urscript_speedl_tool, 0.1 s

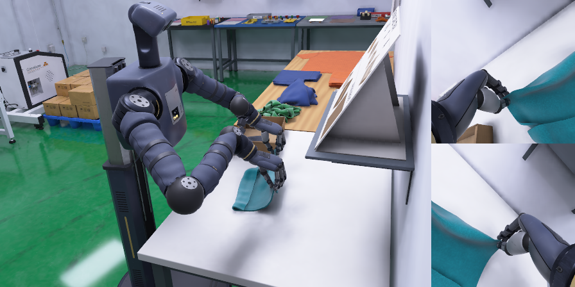R 145 673 1094, 16 99 -2, 98 -16 -14, 1, tips 14 36 125, 21 53 126, 4 52 126, -13 47 122, -27 49 109. L 180 672 1329, 16 99 -2, -96 16 22, 3, tips 16 -35 125, 22 -52 126, 4 -53 127, -13 -47 122, -27 -49 110. Base. Camera 1575, -3 42 91, 100 8 0

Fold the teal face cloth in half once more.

speedl(in_tool([-0.021, 0.040, -0.079, -0.19, 0.02, 0.04]), a=5) # right
rq_move(255) # right
set_thumb([0.000, 0.000, 0.000]) # right
set_index([0.000, 0.000, 0.000]) # right
set_middle([0.000, 0.000, 0.000]) # right
set_ring([0.000, 0.000, 0.000]) # right
set_little([0.000, 0.000, 0.000]) # right
speedl(in_tool([0.015, -0.063, -0.075, 0.19, -0.03, 0.07]), a=5) # left
rq_move(255) # left
set_thumb([0.000, 0.000, 0.000]) # left
set_index([0.000, 0.000, 0.000]) # left
set_middle([0.000, 0.000, 0.000]) # left
set_ring([0.000, 0.000, 0.000]) # left
set_little([0.000, 0.000, 0.000]) # left
set_base([0.000, 0.000, 0.00])
